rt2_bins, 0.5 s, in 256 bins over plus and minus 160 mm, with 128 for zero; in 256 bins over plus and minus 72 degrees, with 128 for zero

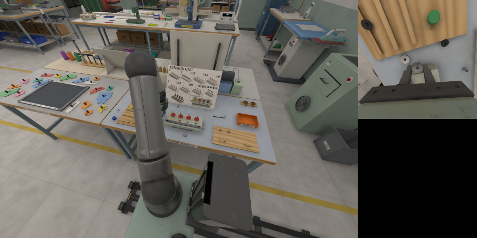R 220 -493 58, 0 -1 -100, -20 -98 1, 29. Base. Camera -48 75 735, 16 -62 -77, -97 -25 0

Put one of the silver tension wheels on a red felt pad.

0 51 142 159 128 128 104 202 128 128 128
